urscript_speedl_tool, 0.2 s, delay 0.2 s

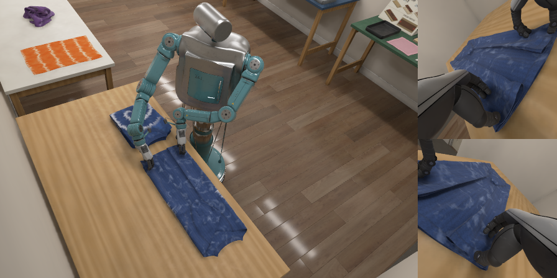R -177 1486 1095, 0 100 0, 56 0 -83, 43, tips 15 19 124, 21 76 125, 4 77 125. L -1 1487 1221, 0 100 0, -30 0 96, 43, tips 15 -19 124, 21 -77 125, 4 -77 125. Base. Camera 1504, 9 75 66, 99 -12 0

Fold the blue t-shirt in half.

speedl(in_tool([0.002, 0.003, 0.001, 0.00, 0.00, 0.00]), a=5) # right
rq_move(211) # right
set_thumb([-0.001, -0.012, 0.004]) # right
set_index([0.000, 0.000, 0.000]) # right
set_middle([0.000, -0.007, 0.000]) # right
speedl(in_tool([0.002, -0.004, -0.001, 0.00, 0.00, 0.00]), a=5) # left
rq_move(205) # left
set_thumb([-0.003, 0.019, 0.009]) # left
set_index([0.000, 0.000, 0.009]) # left
set_middle([0.000, 0.009, 0.001]) # left
set_base([0.000, 0.000, 0.00])
